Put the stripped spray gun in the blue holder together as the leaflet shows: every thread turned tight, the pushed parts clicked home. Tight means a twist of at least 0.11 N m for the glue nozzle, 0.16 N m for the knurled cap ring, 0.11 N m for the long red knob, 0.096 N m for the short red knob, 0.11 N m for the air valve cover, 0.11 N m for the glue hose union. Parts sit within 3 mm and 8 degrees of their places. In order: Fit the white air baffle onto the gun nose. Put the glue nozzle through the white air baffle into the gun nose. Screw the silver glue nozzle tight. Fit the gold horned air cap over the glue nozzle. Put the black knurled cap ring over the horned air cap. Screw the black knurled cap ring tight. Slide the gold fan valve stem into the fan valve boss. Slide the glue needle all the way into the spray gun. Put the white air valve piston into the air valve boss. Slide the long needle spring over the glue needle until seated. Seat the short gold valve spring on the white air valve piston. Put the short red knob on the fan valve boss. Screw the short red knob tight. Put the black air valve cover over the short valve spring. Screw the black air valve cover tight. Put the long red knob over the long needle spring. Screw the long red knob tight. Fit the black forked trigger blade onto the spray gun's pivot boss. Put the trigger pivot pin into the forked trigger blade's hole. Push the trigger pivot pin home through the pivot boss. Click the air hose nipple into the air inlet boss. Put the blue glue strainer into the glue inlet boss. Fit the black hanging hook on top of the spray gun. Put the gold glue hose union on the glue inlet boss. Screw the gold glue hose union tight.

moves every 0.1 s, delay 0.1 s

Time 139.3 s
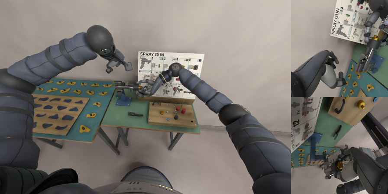C547 R489593353401502511495581442034t515521624i524570625m505570625r490541558l478540553e585582299 L459567361453585524455500411017t517476606i517430607m506457575r490460566l478461560e396549309

Rt500498500i500502500m500502500
R500500501t500497500i500503500m500503500
Rt500496500i500505500m500505500r500500501l500500501
Rt500497500m500505500r500499503l500500503
Rt500499500i500503500m501504500r500498503
Rr500498503l500500503
Rr500500502l500500503
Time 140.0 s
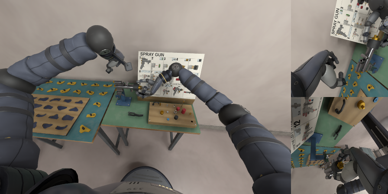C547 R489593353401502511495581442045t515516624i524576625m506576625r490539561l478540556e585582299 L459567361453585524455500411017t517476606i517430607m506457575r490460566l478461560e396549309

R500500500507500499500r500500502l500500502
R500501500529500497500l500500502
R500501499549499494500r500500502l501500501
R501499498557499493500
R501498499558499494500t500505500i500495500m500495500r500501502l501500501e527503483
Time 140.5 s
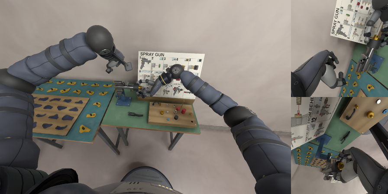C547 R489594353401502512500598478045t515517624i524576625m506577625r491539564l478539559e591582296 L459567361453585524455500411017t517476606i517430607m506457575r490460566l478461560e396549309

R500500499557499494500
R500500499556499494500t500505500i500495500m500495500
R500500498555499494500t500499500i500495500m500495500e504537475
R500500499549499495500t500499500i500495500m500495500
R500500500511501499500t500504499i500498499m500499499
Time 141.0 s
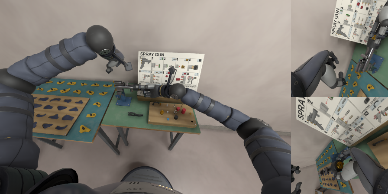C547 R489593353401502511510565575037t515520625i524571626m506571626r491540566l479539560e600591285 L459567361453585524455500411017t517476606i517430607m506457575r490460566l478461560e396549309

R500499500468502504500t501514497i499494498m500496498r499501498l500500498
R500500500446502506500t502522495i498490497m500492496r500500497
R500501500441501506500t503522495i498489497m499489496l500500497
R501501501441501506500t503523494i498488497m499489496r500500497e483481521
R501501501441500507500r500500497l501500498
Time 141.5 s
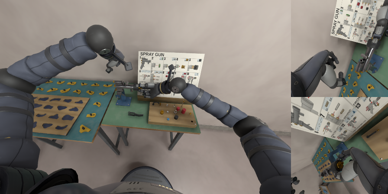C547 R490593353401502512506593537033t514522624i524569625m506569624r490540563l479540558e597587290 L459567361453585524455500411017t517476606i517430607m506457575r490460566l478461560e396549310

R500501500440500507500t505523494r500500497l501501498e475488519
R500500500443500506500t509523494r500500497l501501498
R501500501463500504500t513523494m500490497l500500498
R501500501485500502500r500501497l500500498
Rt515523494l500500498
